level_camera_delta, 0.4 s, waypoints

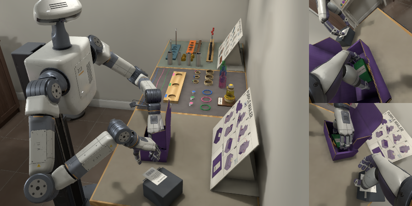R -67 836 907, 0 100 0, 85 0 52, 40, tips 15 19 125, 21 74 125, 4 74 126, -13 75 122, -27 77 109. L -33 908 1104, 8 100 1, 3 -1 100, 84, tips 15 4 125, 21 -96 126, 4 -96 126, -13 -95 122, -27 -90 109. Base. Camera 1765, -2 53 85, 100 3 0

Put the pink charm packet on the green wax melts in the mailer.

R500500500500500500501t500500500i500501500m500500500r500499500l500499500 L500489500500500500502t500500500i500499500m500498500r500499500l499499500 B500500500
